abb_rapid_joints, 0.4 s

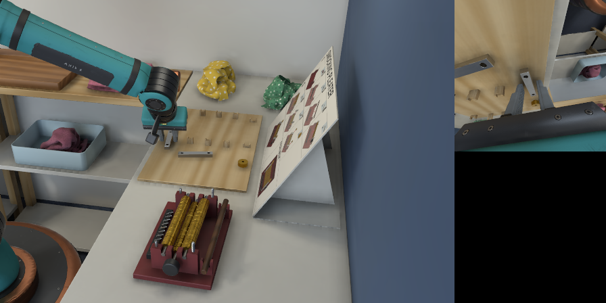R joints -30 -5 123 35 60 -95, 452 359 25, -16 48 -86, -95 -31 0, 26. Camera 984 -684 688, -28 81 -52, 94 34 2
MoveAbsJ [-30.4,-5.5,123.5,35.2,60.2,-95.2], vmax, fine, tool0;
g_MoveTo 26.4;

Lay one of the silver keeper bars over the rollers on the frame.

MoveAbsJ [-30.5,-5.5,123.5,35.2,60.2,-95.1], vmax, fine, tool0;
g_MoveTo 0.4;
